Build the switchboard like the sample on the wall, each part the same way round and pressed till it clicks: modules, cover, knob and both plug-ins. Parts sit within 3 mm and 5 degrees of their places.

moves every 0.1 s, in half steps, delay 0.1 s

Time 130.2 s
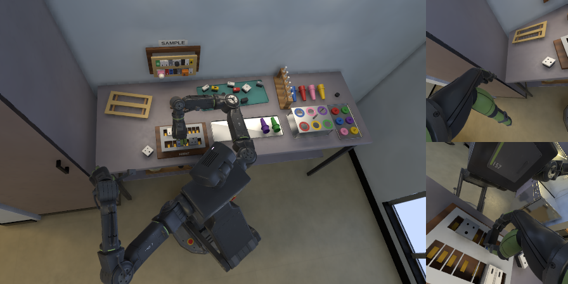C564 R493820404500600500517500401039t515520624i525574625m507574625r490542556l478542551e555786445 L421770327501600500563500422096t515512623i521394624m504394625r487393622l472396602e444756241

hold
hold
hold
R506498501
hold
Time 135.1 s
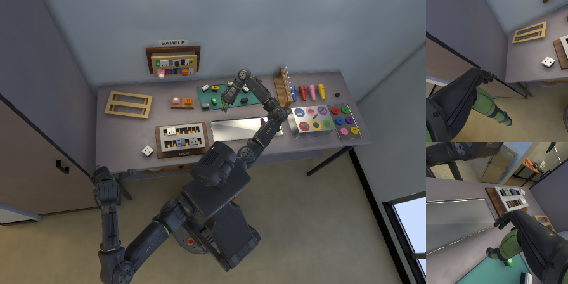C564 R559819461500600500433500426056t515511624i524582625m506582625r490540566l478539560e621788431 L421770328500600500563500422096t515512623i521394624m504394625r487393622l472396602e444756241

R587500579501536498500
R587500579501534498500
R584506577503534499500
R577514569501532498500
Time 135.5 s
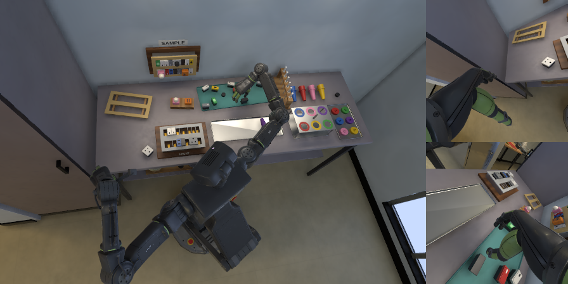C564 R581819481500600499414499450056t515511624i524582625m506582625r490540566l478539560e623788430 L421770328500600500563500422096t515512623i521394624m504394625r487393622l472396602e444756241

R550530546501522498500
R522540523
R506530510501502498500
hold
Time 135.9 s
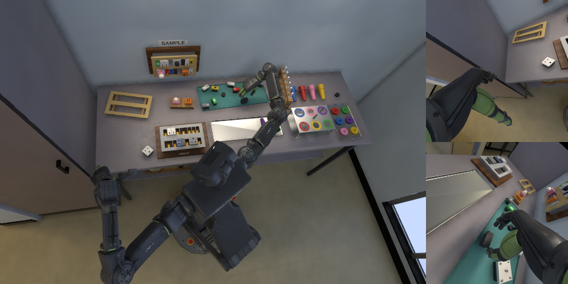C564 R591826489500600499408500462056t515511624i524582625m506582625r490540566l478539560e621788431 L421770328500600500563500422096t515512623i521394624m504394625r487393622l472396602e444756241

hold
R496496498503500499500
hold
hold
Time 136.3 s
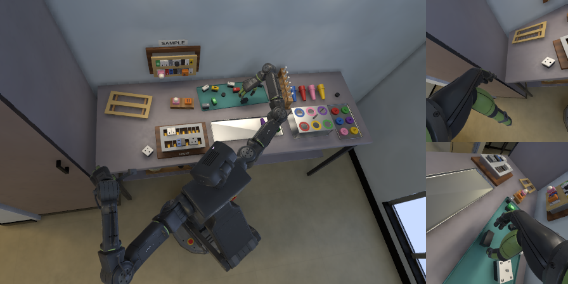C564 R591826490500600500407501462056t515511624i524582625m506582625r490540566l478539560e621789431 L421770328500600500563500422096t515512623i521394624m504394625r487393622l472396602e444756241

hold
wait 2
R496500500e500492500 Le499500502
R494500499
hold
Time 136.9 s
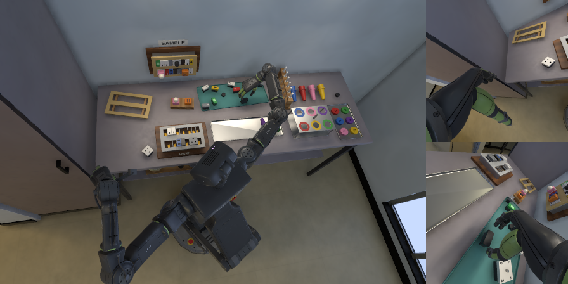C564 R590826490501600500407501462056t515511624i524582625m506582625r490540566l478539560e622788431 L421770328500600500563500422096t515512623i521394624m504394625r487393622l472396602e444756241

hold
hold
R496514503
R494528503499500502500
R495532502
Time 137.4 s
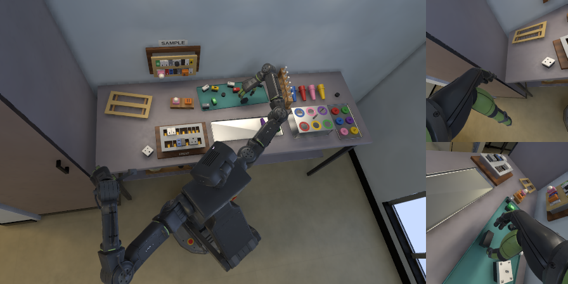C564 R590827490500600500407500462056t515511624i524582625m506582625r490540566l478539560e622788431 L421770328500600500563500422096t515512623i521394624m504394625r487393622l472396602e444756241

R497528501
R500520500
R498512499
R498506499
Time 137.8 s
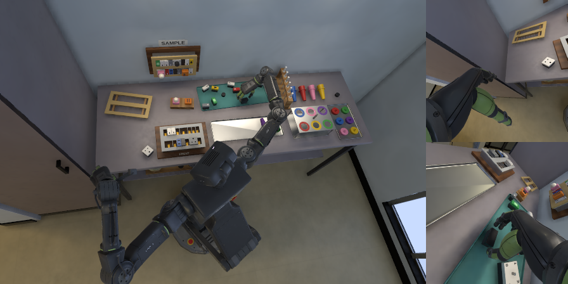C564 R589834490500600500407500462056t515511624i524582625m506582625r490540566l478539560e621789431 L421770328500600500563500422096t515512623i521394624m504394625r487393622l472396602e444756241

hold
hold
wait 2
R501498498t500512500i500488500m500489500
Rm500488500
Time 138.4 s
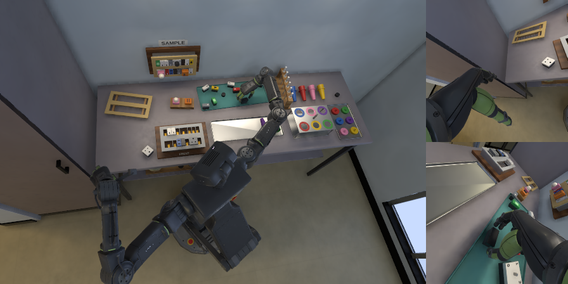C564 R589835490500600500407499462056t515511624i524582625m506582625r490540566l478539560e622790431 L421770328500600500563500422096t515512623i521394624m504394625r487393622l472396602e444756241

Rt500511500i499488500m500488500
Rt501507499i499497499m500498499
Rt502527493i498490497m500491496r500500498l501500498
Rt505543484i498481494m499483493r500500497
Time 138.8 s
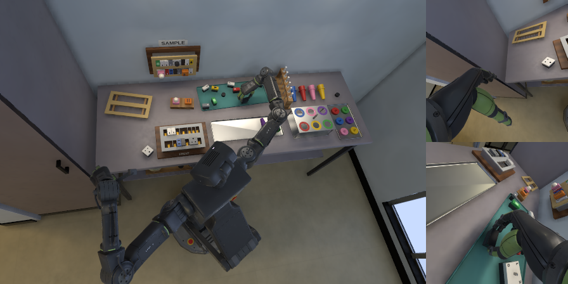C564 R590835490499600500407499462042t515516625i524573626m506573626r490540566l478539560e622790431 L421770328500600500563500422096t515512623i521394624m504394625r487393622l472396602e444756241

Rt505546481i497477493m499479492r500500497l501500497
R498494499t505545481i497474492m499476491r500500497
R498472499r500500497l501500498
R496442498r500500497l501500498
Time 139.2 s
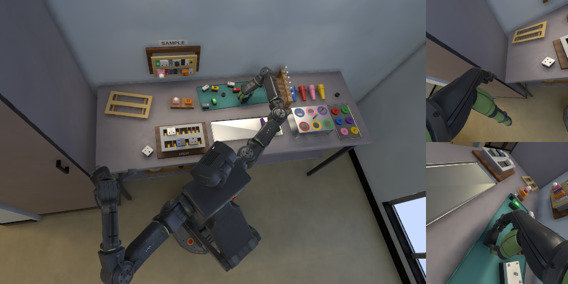C564 R590835490500600500407499462039t515520624i523574625m506574625r490540562l479539557e622790431 L421770328500600500563500422096t515512623i521394624m504394625r487393622l472396602e444756241

R488414494500496500500r500500497l500500498
R475402483500490500500
R446424461500478500500r500501497l500500498
R418458442501466498500
